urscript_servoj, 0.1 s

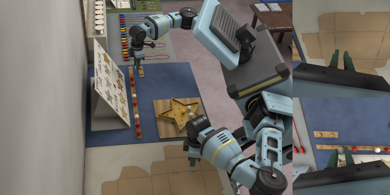R joints 133 47 -101 82 97 -87 14, 599 -325 96, 2 0 -100, -35 94 -1, 21. L joints 139 80 -98 135 -82 94 -132, 361 338 112, -1 0 -100, 13 99 0, 16. Torso joints 322. Base. Camera 569 1186 1222, -1 -74 -67, -100 0 1
servoj([2.3173, 0.8145, -1.7591, 1.4266, 1.6900, -1.5170, 0.2363]) # right
rq_move(207) # right
servoj([2.4263, 1.3883, -1.7093, 2.3587, -1.4267, 1.6401, -2.3008]) # left
rq_move(217) # left
set_torso([0.322])
set_base([0.000, 0.000, 0.0000])

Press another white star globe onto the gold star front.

servoj([2.3233, 0.8281, -1.7429, 1.6168, 1.6873, -1.5181, 0.4130]) # right
rq_move(233) # right
servoj([2.4272, 1.3886, -1.7085, 2.3590, -1.4264, 1.6407, -2.3006]) # left
set_base([0.000, 0.000, 0.0001])
